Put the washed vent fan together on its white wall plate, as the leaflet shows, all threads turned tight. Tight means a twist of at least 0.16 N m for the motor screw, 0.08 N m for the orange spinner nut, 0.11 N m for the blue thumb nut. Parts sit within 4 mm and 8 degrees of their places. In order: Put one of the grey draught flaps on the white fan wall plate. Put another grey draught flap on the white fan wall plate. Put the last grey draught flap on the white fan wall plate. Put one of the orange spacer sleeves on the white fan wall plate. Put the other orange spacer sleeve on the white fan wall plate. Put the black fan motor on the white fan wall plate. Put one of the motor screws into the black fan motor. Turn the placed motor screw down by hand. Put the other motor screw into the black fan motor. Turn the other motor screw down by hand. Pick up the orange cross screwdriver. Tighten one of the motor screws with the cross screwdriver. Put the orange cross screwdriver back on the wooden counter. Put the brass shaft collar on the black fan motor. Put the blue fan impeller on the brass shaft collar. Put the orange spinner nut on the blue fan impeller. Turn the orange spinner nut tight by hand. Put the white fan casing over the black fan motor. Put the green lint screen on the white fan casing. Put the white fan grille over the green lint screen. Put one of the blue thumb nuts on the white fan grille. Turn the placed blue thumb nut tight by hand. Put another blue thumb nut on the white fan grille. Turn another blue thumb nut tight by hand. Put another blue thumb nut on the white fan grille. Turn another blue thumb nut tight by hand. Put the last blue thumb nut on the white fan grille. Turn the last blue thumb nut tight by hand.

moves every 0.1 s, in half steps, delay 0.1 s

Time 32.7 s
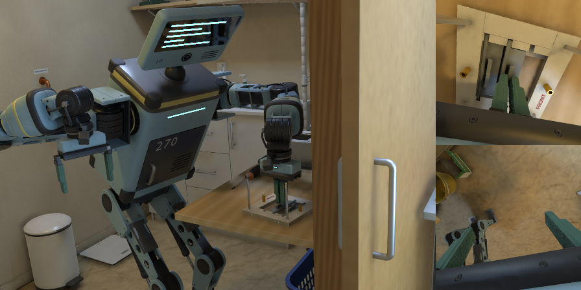C514 R410592531500600500419500441110e341558557 L536626564500600500427500568005e551563640

L500506500
L500510500
L500508500
hold
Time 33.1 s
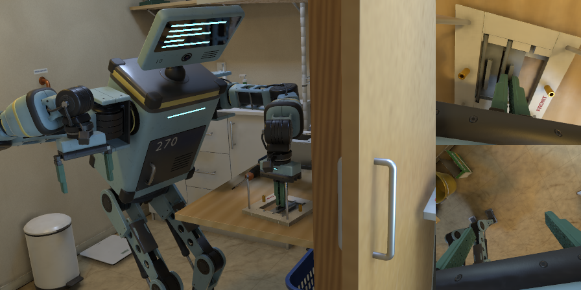C514 R410592531500600500419500441110e341558557 L536627564500600500427500568005e551564640

hold
L500500500500500500510
L500500500500500500509
hold
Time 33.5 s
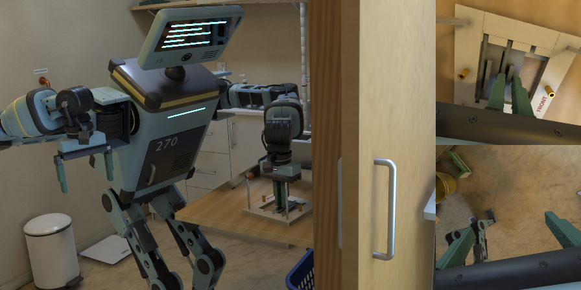C514 R410592531500600500419500441110e341558557 L536628564500600500427500568014e551564639

hold
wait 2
L500492500
L500478500
L499444502
